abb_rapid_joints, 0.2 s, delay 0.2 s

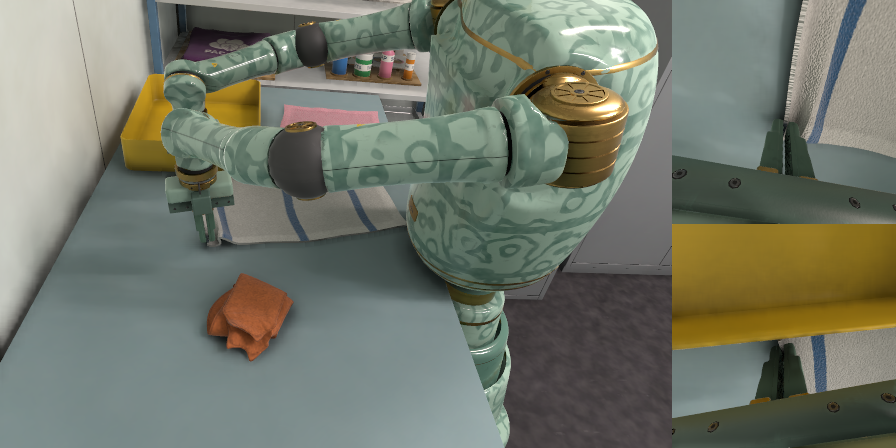R joints 75 26 -77 62 -139 103 82, 574 -211 823, -8 0 -100, -98 -19 8, 3. L joints 86 -1 -102 55 -115 89 -49, 533 -6 825, -8 -1 -100, -98 -20 8, 5. Torso joints 313. Base. Camera 413 751 1431, -13 -79 -60, -99 8 11
T_ROB_R: MoveAbsJ [74.7,26.0,-77.4,62.3,-139.2,103.3,81.7], vmax, fine, tool0;
T_ROB_R: g_MoveTo 3.0;
T_ROB_L: MoveAbsJ [85.8,-0.6,-102.5,54.6,-115.4,89.1,-48.7], vmax, fine, tool0;
T_ROB_L: g_MoveTo 4.9;
Set_torso [312.5];
Set_base [0.0,0.0,0.0];

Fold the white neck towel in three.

T_ROB_R: MoveAbsJ [77.6,34.8,-78.0,79.2,-139.0,110.1,86.3], vmax, fine, tool0;
T_ROB_R: g_MoveTo 4.4;
T_ROB_L: MoveAbsJ [91.9,3.9,-101.3,70.5,-115.2,93.6,-40.1], vmax, fine, tool0;
T_ROB_L: g_MoveTo 0.0;
Set_base [0.0,-0.1,0.0];
